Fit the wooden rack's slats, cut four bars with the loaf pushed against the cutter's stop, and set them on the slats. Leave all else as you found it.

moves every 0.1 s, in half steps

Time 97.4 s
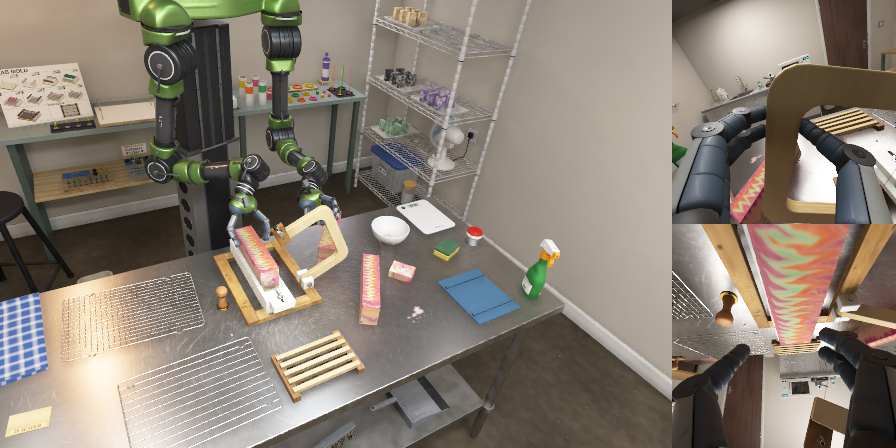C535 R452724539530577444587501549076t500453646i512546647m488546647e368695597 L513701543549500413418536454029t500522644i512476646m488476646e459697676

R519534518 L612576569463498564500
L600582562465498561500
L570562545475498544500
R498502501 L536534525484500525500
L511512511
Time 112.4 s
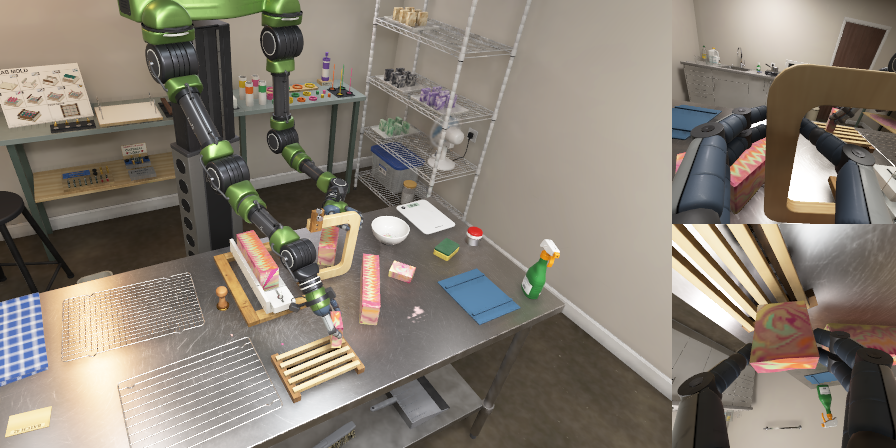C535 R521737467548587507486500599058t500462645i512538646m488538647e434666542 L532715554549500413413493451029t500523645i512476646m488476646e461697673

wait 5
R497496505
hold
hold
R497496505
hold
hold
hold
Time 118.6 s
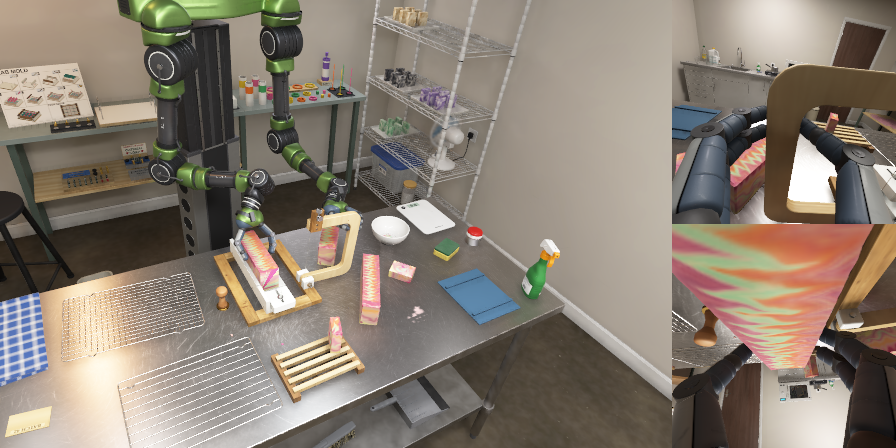C535 R456736537531578445587500549071t500456645i512544647m488544647e370696597 L532715554549500413413493451029t500523645i512476646m488476646e462697673

R497526503t500501500i500499500m500499500
Rt500506500i500495500m500495500
Rt500499500i500499500m500499500
R499500502t500504500i500496500m500496500
Rt500505500i500495500m500495500
hold
Rt500499500i500495500m500499500
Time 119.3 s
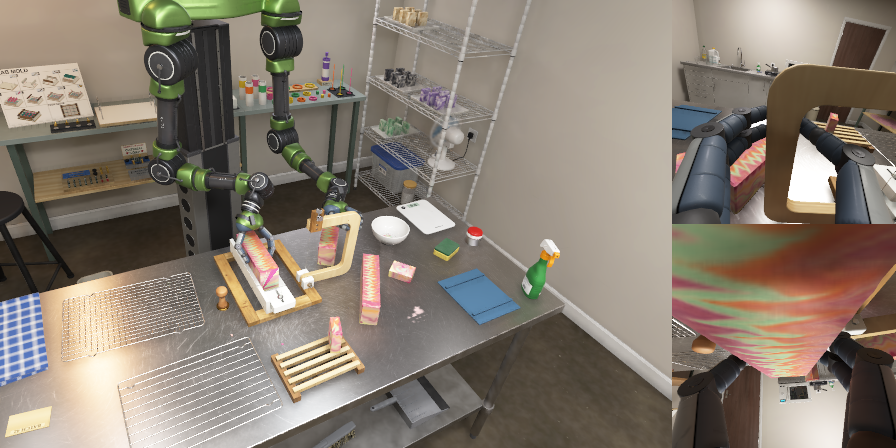C535 R456739537531578445587500550060t500461645i512539647m488539647e370696597 L532715554549500413413493451029t500523645i512476646m488476646e462697673

Rt500505500i500497500m500497500
Rt500510498i500493499m500493499
Rt500516497i500491498m500489498
hold
Ri500489499m500489499
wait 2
R502494499
R505490496
R507490488
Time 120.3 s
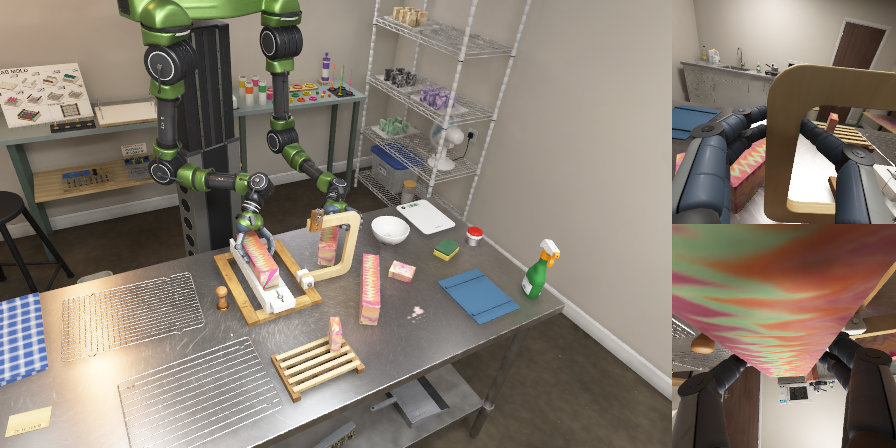C535 R457739537531578446587500550058t500463645i512538647m488538647e370696597 L532715554549500413413493451029t500523645i512476646m488476646e462697673

R509492481
R510492477
R510492477
R509494479
R506494484
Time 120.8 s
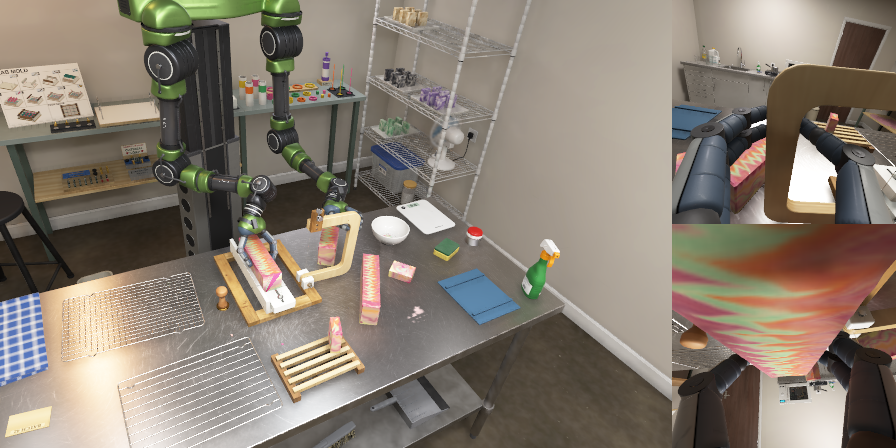C535 R459739532531578446587500550058t500463645i512538647m488538647e374696597 L532715554549500413413493451029t500523645i512476646m488476646e462697673

R505496488
R502498493
hold
hold
hold
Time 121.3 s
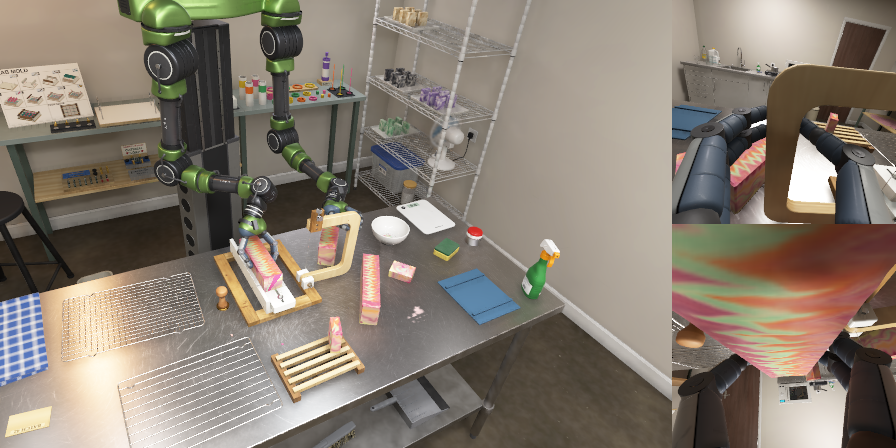C535 R460739531532578446587500550058t500463645i512538647m488538647e375696596 L532715554549500413413493451029t500523645i512476646m488476646e462697673

R500498500t500507499i500494499m500494499 L472472489510500483500
R501494502t500499500i500499500m500499500 L447448473518500468500
R498468501t500498500i500502500m500502500 L423432461525500454500
R491438498t500498500i500503500m500503500 L411434454528500451500
R472422487t500497500i500504500m500504500 L406440451530500448500
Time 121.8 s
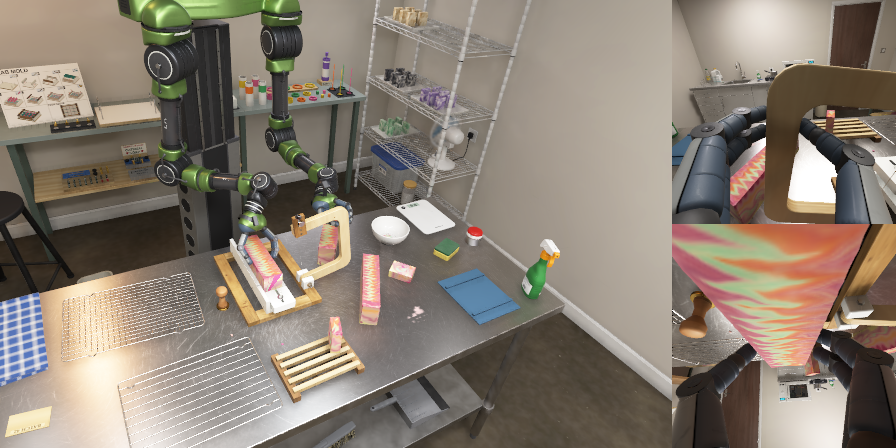C535 R459733530532577445587500550063t500461645i512541647m488540647e375696596 L521705548550500413415521452029t500523645i512476646m488476646e459697676

R450424474502500501500t500492500i500508500m500508500 L401448448530500448500
R417434454505500503500i500507500m500506500 L399458447528500449500
R392446438505500503500i500504500 L394468444528500449500
R370456427505500503500 L394478444528500449500
R358460420505500503500i500499500 L394488444528500449500
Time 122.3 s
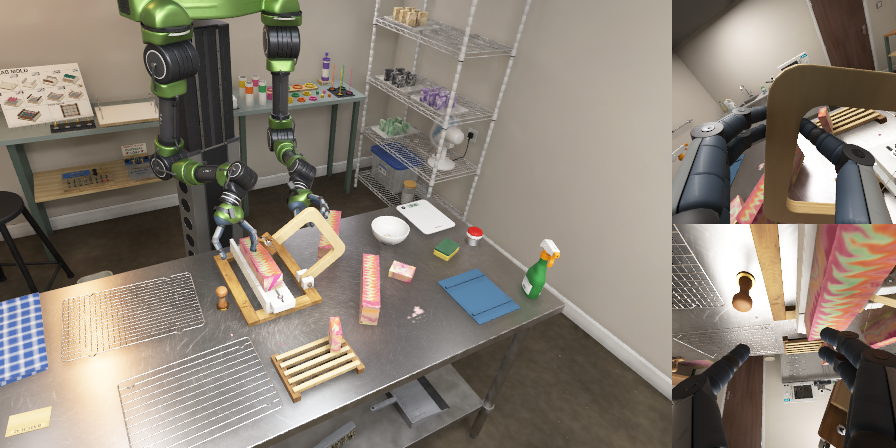C535 R443722521531580448587499550076t500453645i512547647m488546647e370695603 L502698537550500413428555458029t500523645i512476646m488476646e459697674

R353462418505502505500 L406496451527500453500
R351464416 L418502458523500461500
R351464416504502505500 L430506465520500466500
R353466418504500505500 L435510468518500468500
R366482425 L435514468518500468500
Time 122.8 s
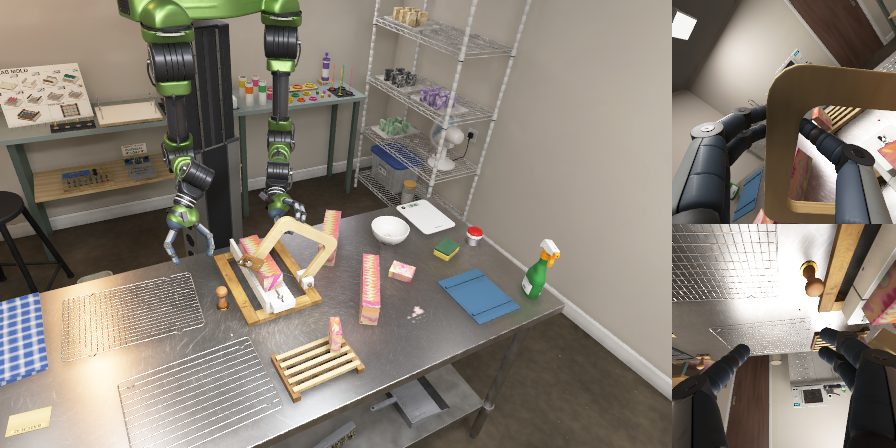C535 R411714502529583452587499550076t500453645i512547647m488546647e376694613 L485699527550500413449581470029t500523645i512476646m488476646e460697667

R386498438503502503500 L435518468518500468500
R423508459 L435522466518500468500
L433526466518502468500
L433532466518502468500
L435536468520502468500t500479492m500521492
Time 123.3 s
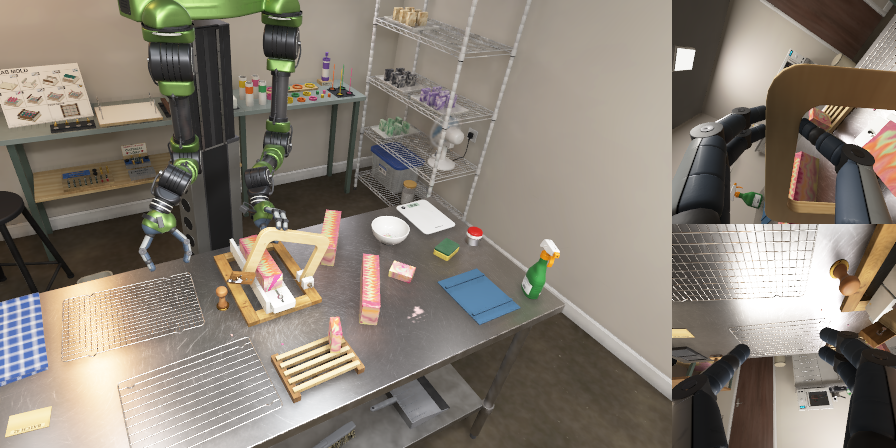C535 R399715495527584453587499549076t500453645i512547647m488546647e383695611 L474703521550500413466592480029t500522645i512476646m488476646e458695658

L438540469520500468500
L438542469520500468500
L440546471520500468500
L443550472520502468500
L445552473518502468500
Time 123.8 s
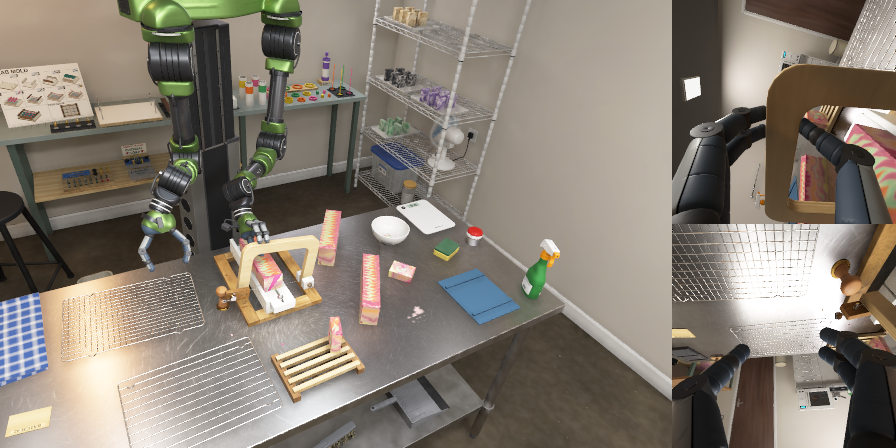C535 R399715495527584453587500549076t500453645i512547647m488546647e383695611 L462712514550500413490599494029t500522645i512476646m488476646e453693649

L450552476519502470500
L463538485513502478500
L482518495506500490500
L521474517492500515500
L556440537479500539500
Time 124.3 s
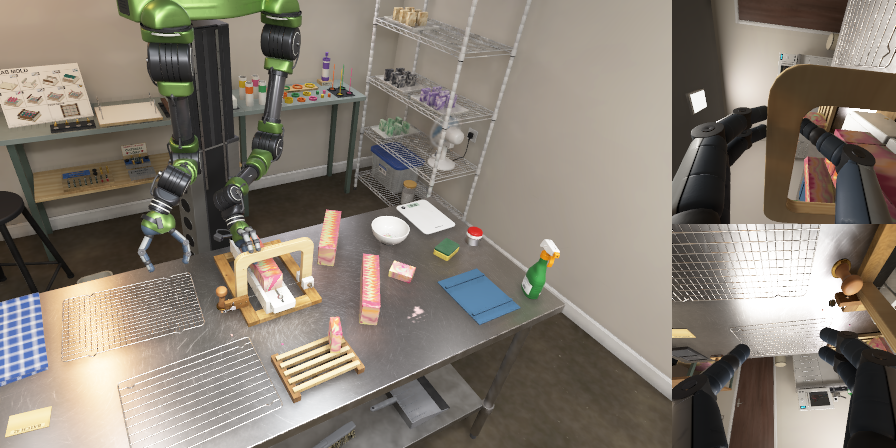C535 R399716495527584453587499549076t500453645i512547647m488546647e383695610 L458716512550500413496600498029t500523645i512477646m488477646e451691644

L587416553469500554500
R508498508 L605414565465500561500
R552504517501500502500 L616424570463500562500
R601512529 L621438573463500564500
R639518539503498503500 L624454576461500564500
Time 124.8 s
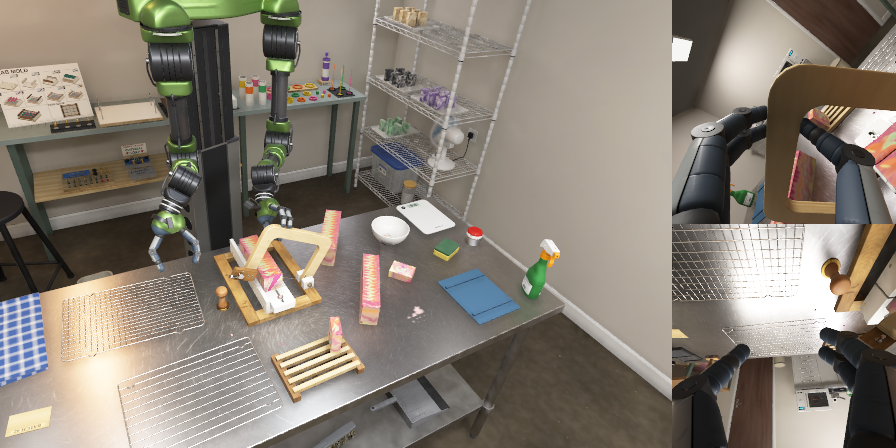C535 R405716496527584453587500549076t500453645i512547647m488546647e381695610 L477701523549501413459589478029t500523645i512477646m488477646e458696661

R655522543 L629468577461500564500
R659522544504500501500 L631486578461498564500
R661522545504500501500 L632500580463498564500
R660522546504500501500 L631518578463498564500
R660522546504498501500 L629532577463498564500
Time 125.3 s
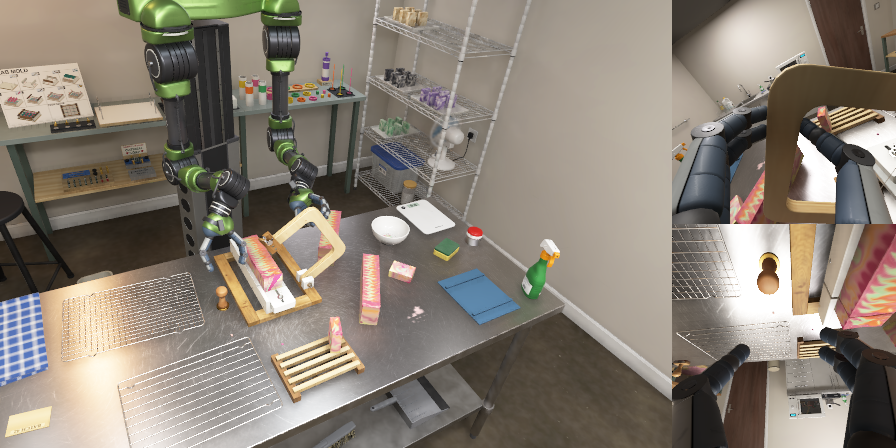C535 R438721505525586455587500549076t500453645i512547647m488546647e381697598 L503698537549501413426554459029t500523645i512477646m488476646e459697674

R660522546504498501500 L624548576461498564500
R653522544504498501500 L621562573461498564500
R628528536504500501500 L614578569461498564500
R594532526504500501500 L602584563465498561500
R552526517 L570564545473498545500
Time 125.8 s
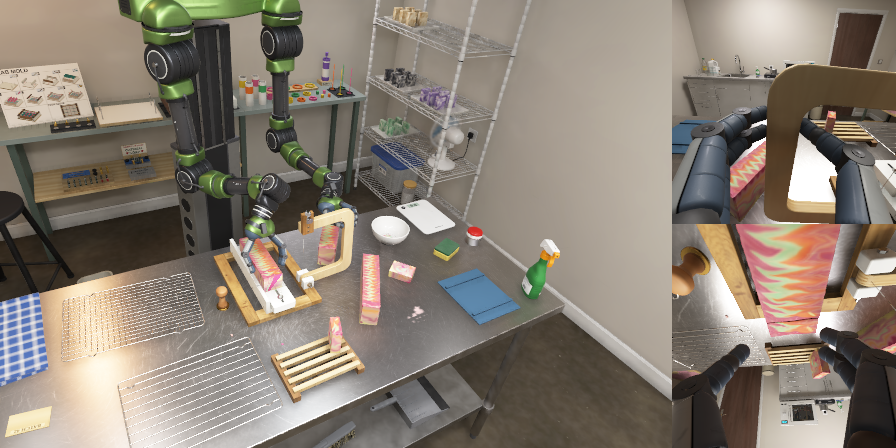C535 R468728513524587457587500549076t500453645i512547647m488546647e395697588 L529712552549500413413501451029t500523645i512477646m488477646e460697674

R523514508 L538536525
hold
L502502506
hold
hold
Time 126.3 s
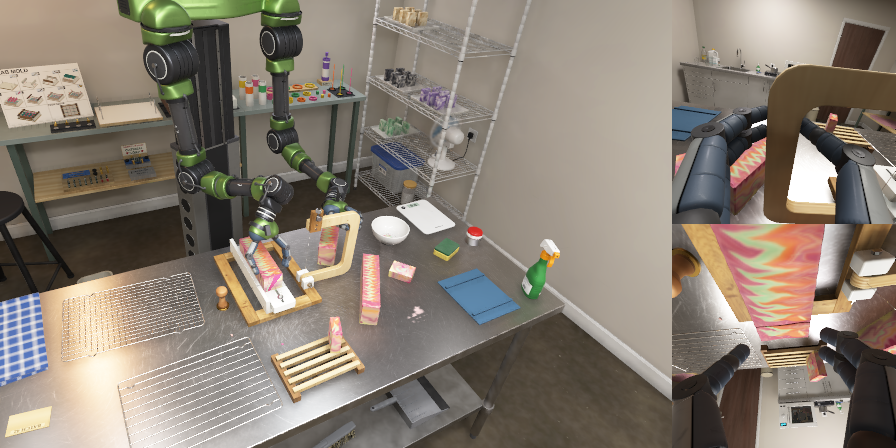C535 R470729513524587458587500549076t500453645i512547647m488546647e397696587 L532715554549500413413493451029t500523645i512477646m488477646e462697673

R501514502
R500528500
R500540500
R498544501t500505501i500497500m500496500
R498542501i500496500
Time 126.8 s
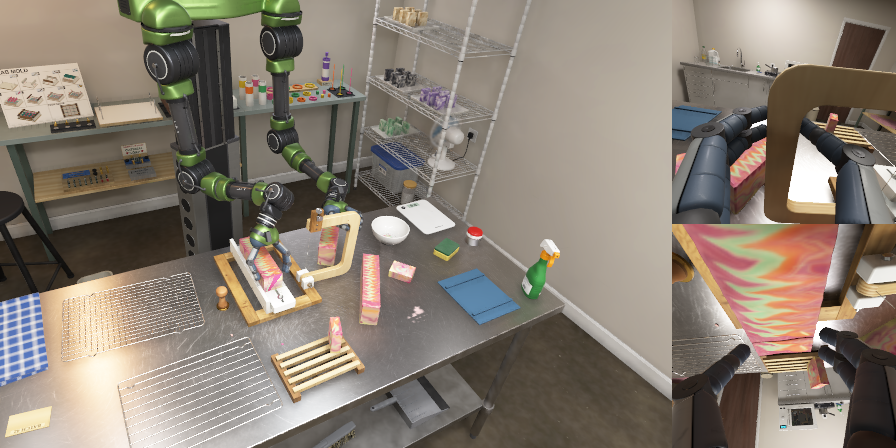C535 R470735513524587458587500549073t500455645i512546647m488545647e397696587 L532715554549500413413493451029t500523645i512477646m488477646e462697673

R499538502m500496500
R499524502t500500499i500500499m500500499
R499512502t500504499i500498499m500497499
Rt500501500i500498500m500498500
Rt500503500i500497500m500497500
Rt500503500i500497500m500497500
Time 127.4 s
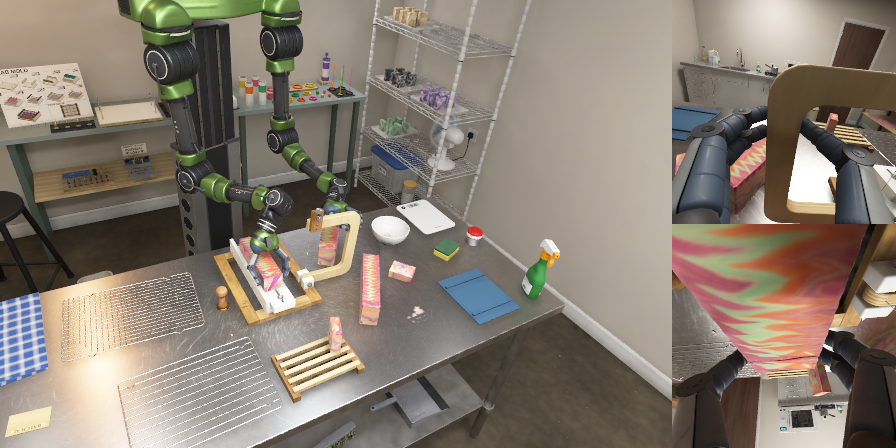C535 R470739513524587458587500549066t500459645i512542646m488541646e396696587 L532715554549500413413493451029t500523645i512477646m488477646e462697673

Rt500505500i500495500m500495500
Rt500505500i500495500m500495500
Rt500499500i500495500m500500501
Rt500502500i500499500m500499500
Rt500505500i500497500m500496500
Rt500510499i500495500m500493499
Rt500510498i500494499m500493499
Rt500510498i500493499m500492499
Ri500492499
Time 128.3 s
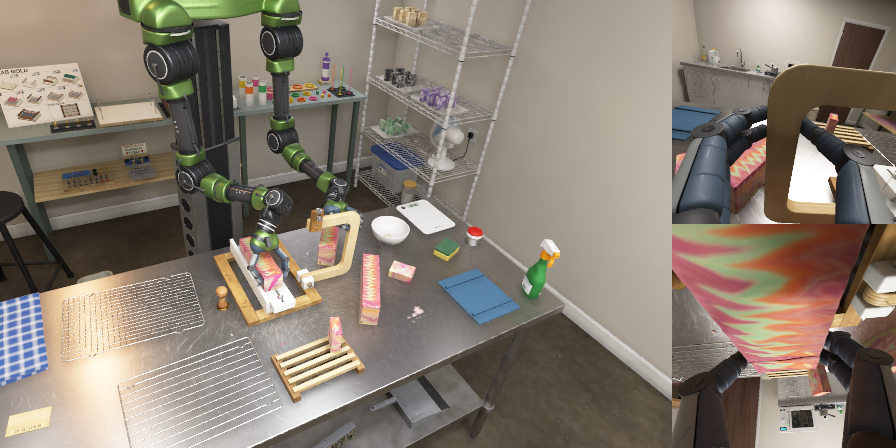C535 R470739513524587458587500549058t500463645i512539647m488539647e396696587 L532715554549500413413493451029t500523645i512477646m488477646e462697673

Rt500509499
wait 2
R499466502
R500434500
R506414492500494500500
R514416482500486500500
R529436461500472500500
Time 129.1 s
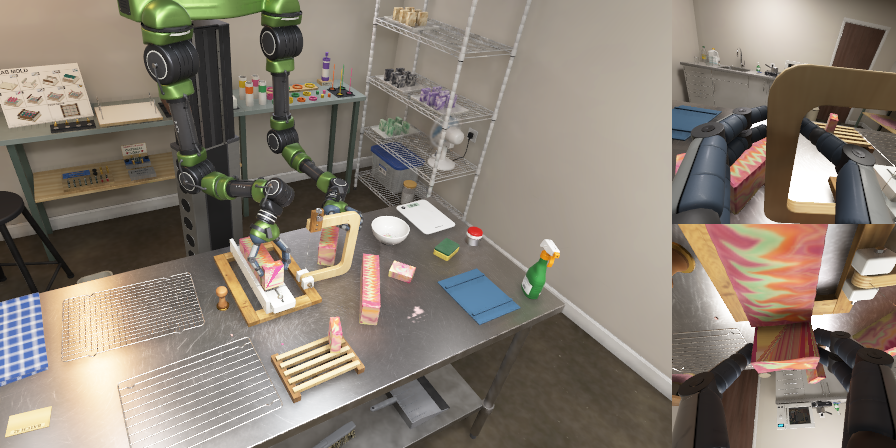C535 R471730512525587458586500551058t500463645i512539647m488539647e398696586 L532715554549500413413493451029t500523645i512477646m488477646e462697673

R545454438500458500500
R562478415500444500500
R574494397498434501500
R583504386498426499500
R586508381498422499500
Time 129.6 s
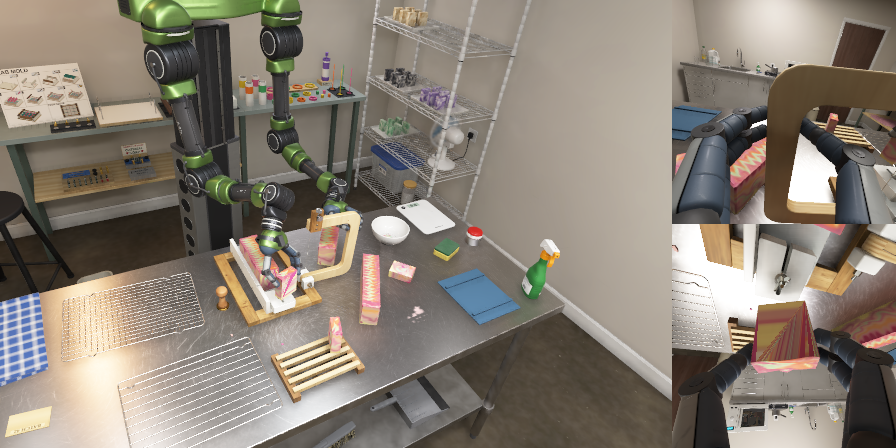C535 R484724495538588472560500580058t500463645i512539647m488539647e407694577 L532715554549500413413493451029t500523645i512477646m488477646e462697673

R588508381499420498500
R588508381499422498500
R586508381497424497500
R581512387497428497500
R569520404497440497500
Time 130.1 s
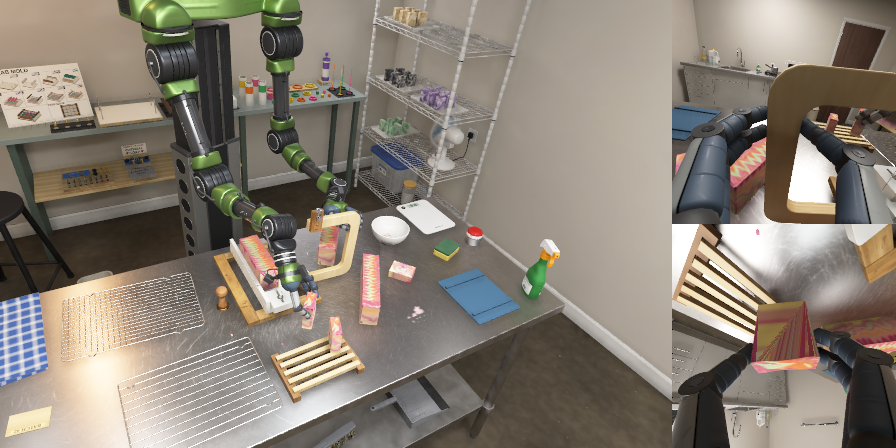C535 R501727474547588494514499599058t500463645i512539647m488539647e420683555 L532715554549500413413493451029t500523645i512477646m488477646e462697673

R554532425499452496500
R533546454499468498500
R518554474499482498500
R506542492
R500524500
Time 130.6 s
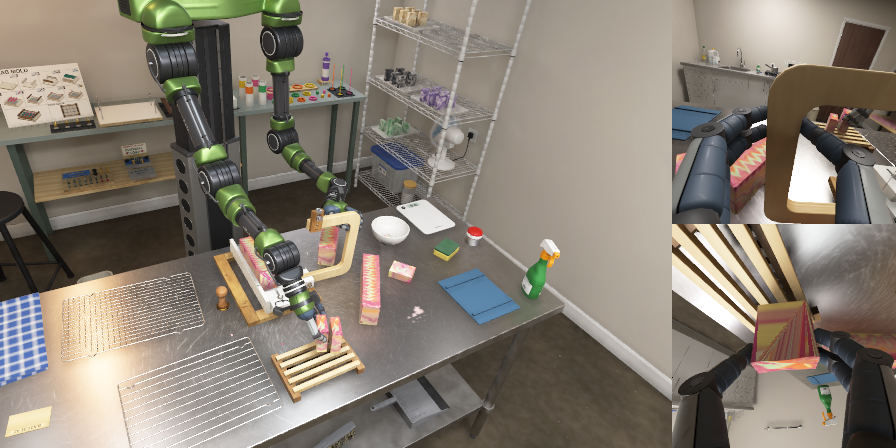C535 R511736461548588508485499599058t500463645i512539647m488539647e428669541 L532715554549500413413493451029t500523645i512477646m488477646e461697673

hold
hold
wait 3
R499496504
hold
R497494505
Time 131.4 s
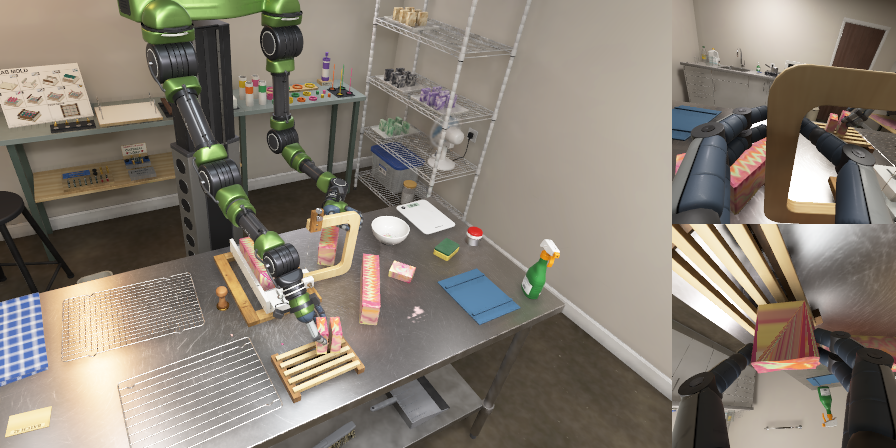C535 R511738461548587508485499599058t500463645i512539647m488539647e428669540 L532715554549500413413493451029t500523645i512477646m488477646e461697673

R497494505
hold
hold
hold
R494510502498500501500
R491522498
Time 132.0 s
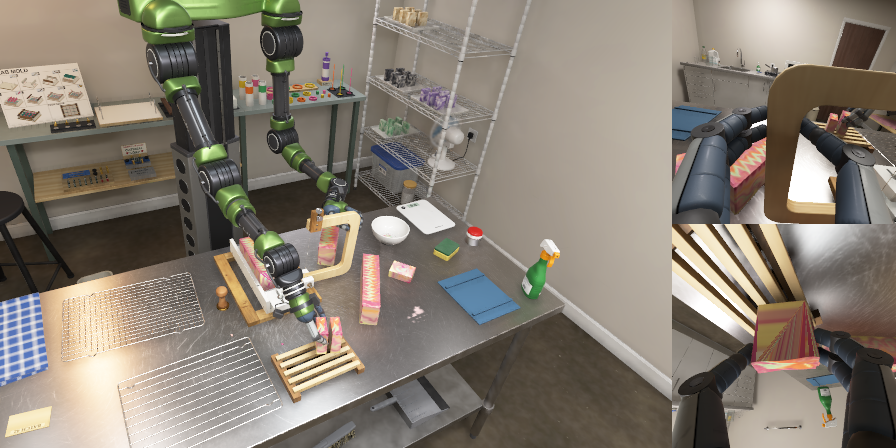C535 R510738461548588507485500599058t500463645i512539647m488539647e428669541 L532715554549500413413493451029t500523645i512477646m488477646e461697673

R491526498
R496520499t500507499i500494499m500494499
R497512503t500502500i500498500m500498500
R499506502t500499500i500501500m500501500
Rt500498500i500502500m500502500
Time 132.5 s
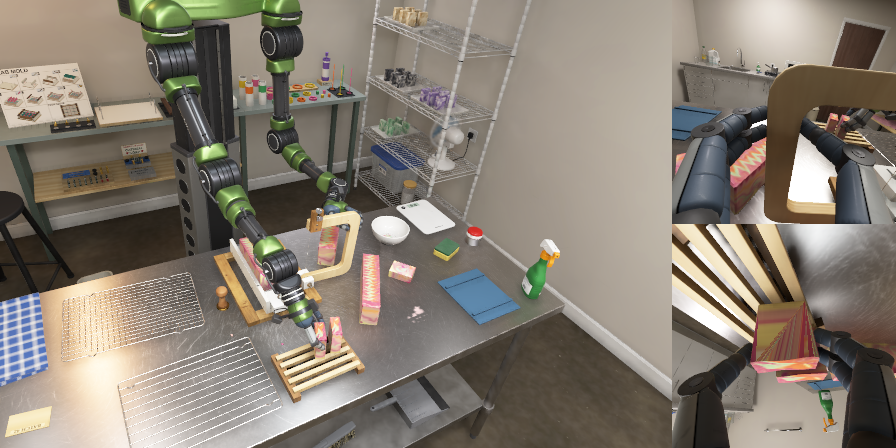C535 R510743460548588507485500599061t500462645i512539647m488539647e429668539 L532715554549500413413493451029t500523645i512477646m488477646e461697673

Rt500497500i500504500m500504500
Rt500496500i500505500m500505500
Rt500492500i500507500m500507500
Ri500504500m500504500
hold
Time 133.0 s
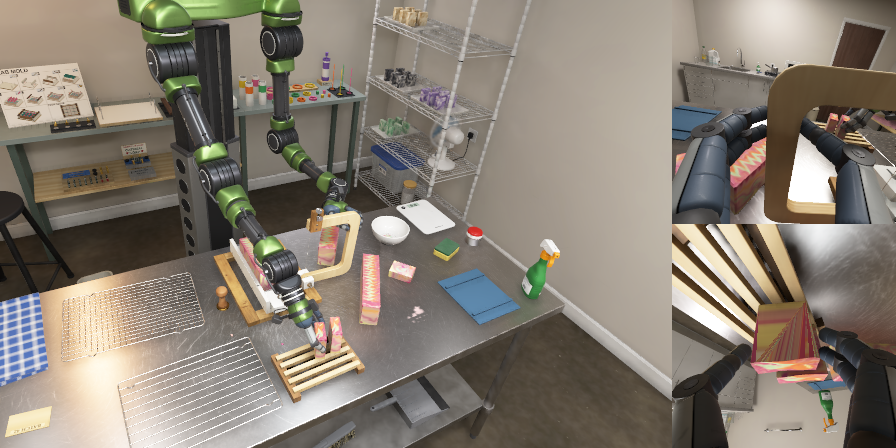C535 R510743460548588507485500599075t500454645i512546647m488546647e429667539 L532715554549500413413493451029t500523645i512477646m488477646e461697673

hold
R495466505499502498500
R489438511499504498500
R474424526499512498500
R454430546497520497500
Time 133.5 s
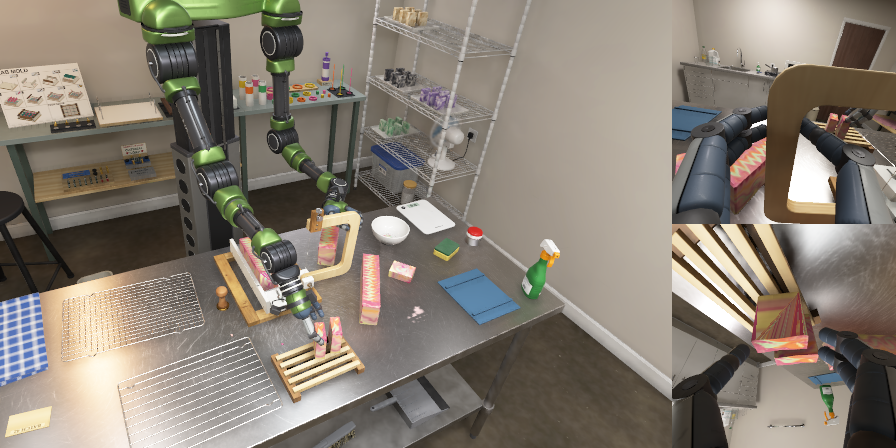C535 R508734462549587505489501599076t500453645i512546647m488546647e426673543 L532715554549500413413493451029t500523645i512477646m488477646e461697673

R428448571496534495500
R405464592496546493500
R389476609498554492500
R381484619497560490500
R384486629497562490500
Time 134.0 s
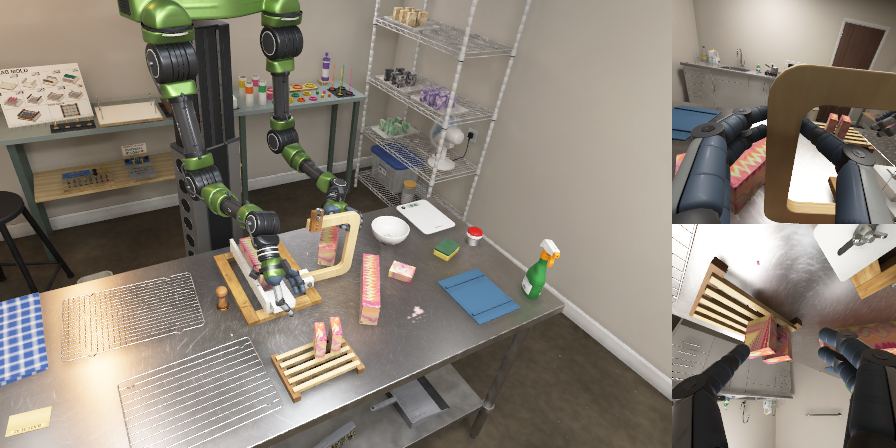C535 R491728478552585488518503598076t500453645i512546647m488546647e408691567 L532715554549500413413493451029t500523645i512477646m488477646e462697673

R390490636495564491500
R399490641495564491500
R407490645495566491500
R417490651495566491500
R424490655495566491500
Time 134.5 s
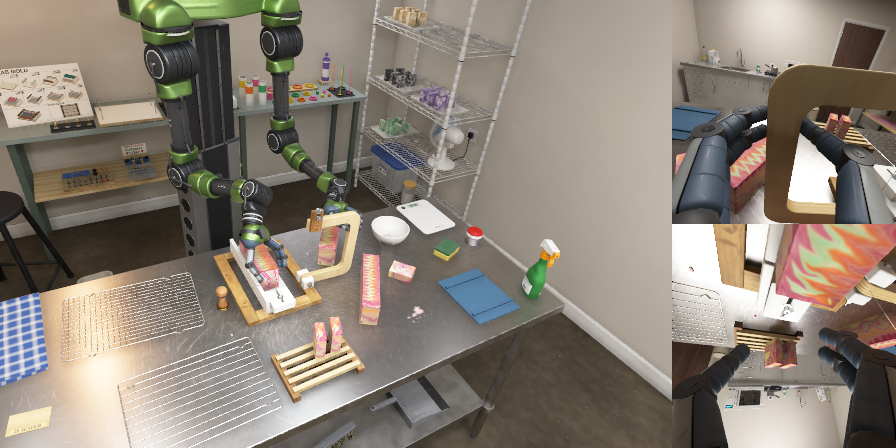C535 R469726509545580461564502577076t500453645i512546647m488546647e387697592 L532715554549500413413493451029t500523645i512477646m488477646e462697673

R432492653496564493500
R439496643496558493500
R452510613498546494500
R466522580499532496500
R479522545499518498500
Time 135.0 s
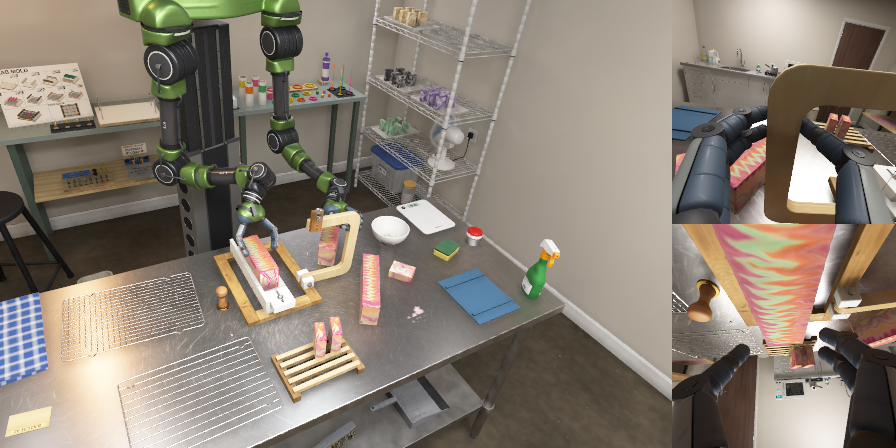C535 R458727533532577446586500551076t500453645i512546647m488546647e374696597 L532715554549500413413493451029t500523645i512477646m488477646e462697673

hold
R496506509
hold
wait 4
R500500500
hold
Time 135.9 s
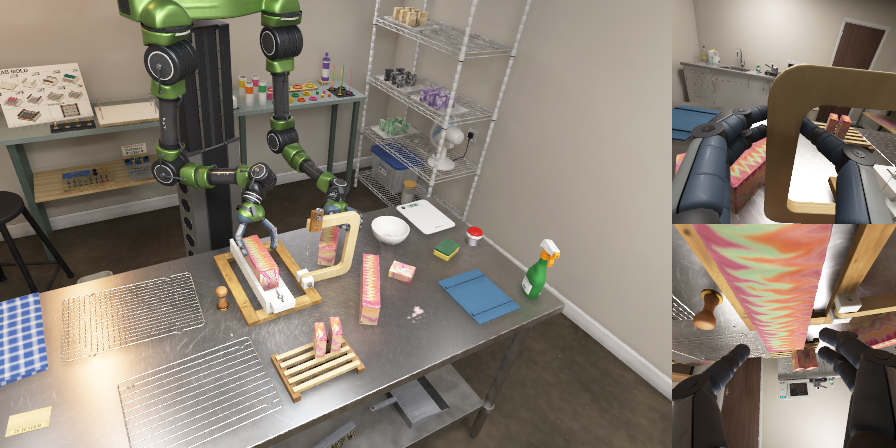C535 R458728534531577445587500549076t500453645i512546647m488546647e373696596 L532715554549500413413493451029t500523645i512477646m488477646e462697673

hold
R499500502
Lt500477491m500519493
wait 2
R499512502
R498526501
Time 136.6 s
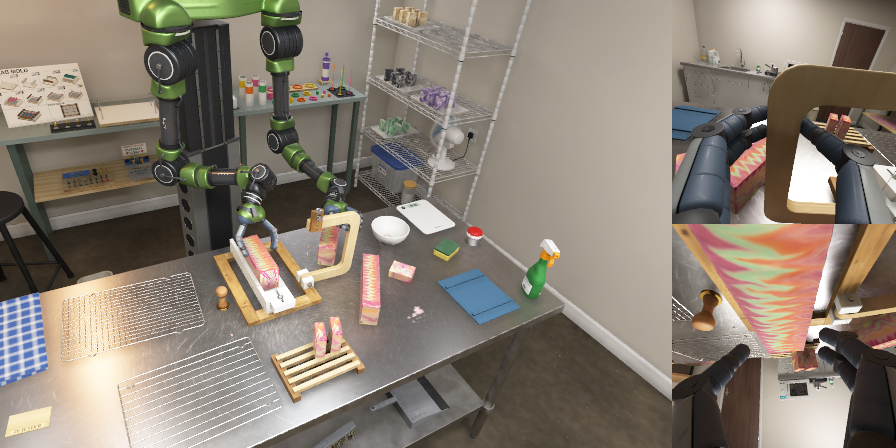C535 R458729534531577445587500549076t500453645i512546647m488546647e373696596 L532715554549500413413493451029t500523645i512477646m488477646e462697673

R496538501
R496542501t500505500i500496500m500496500
R497540503t500503500i500498500m500498500
R497536503t500508500i500494500m500494500
R499524502t500502500i500499500m500499500
